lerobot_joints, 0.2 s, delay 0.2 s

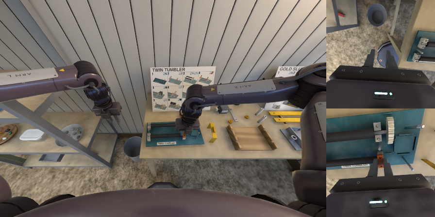R joints 102 32 -117 112 -67 1 -15, 419 -118 68, 1 0 -100, 5 -100 0, 15. L joints 115 52 -122 109 -74 10 -34, 458 259 137, 0 0 -100, 4 -100 0, 30. Torso joints 769. Base. Head 0 50. Camera 133 1 626, 64 0 -77, 0 -100 0
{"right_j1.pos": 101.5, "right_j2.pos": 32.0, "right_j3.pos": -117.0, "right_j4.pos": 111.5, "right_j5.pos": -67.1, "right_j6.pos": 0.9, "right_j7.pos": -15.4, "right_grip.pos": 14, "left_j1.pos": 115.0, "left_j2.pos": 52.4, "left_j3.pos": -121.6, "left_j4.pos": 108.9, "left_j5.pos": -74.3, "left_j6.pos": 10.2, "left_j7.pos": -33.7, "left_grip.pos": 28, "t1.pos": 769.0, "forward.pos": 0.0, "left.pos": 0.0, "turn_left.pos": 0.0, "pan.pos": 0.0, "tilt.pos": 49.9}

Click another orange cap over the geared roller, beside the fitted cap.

{"right_j1.pos": 101.5, "right_j2.pos": 32.1, "right_j3.pos": -117.1, "right_j4.pos": 111.8, "right_j5.pos": -66.9, "right_j6.pos": 0.3, "right_j7.pos": -15.2, "right_grip.pos": 27, "left_j1.pos": 115.0, "left_j2.pos": 52.4, "left_j3.pos": -121.6, "left_j4.pos": 108.9, "left_j5.pos": -74.3, "left_j6.pos": 10.2, "left_j7.pos": -33.7, "left_grip.pos": 28, "t1.pos": 769.0, "forward.pos": 0.0, "left.pos": 0.0, "turn_left.pos": 0.0, "pan.pos": 0.1, "tilt.pos": 49.9}
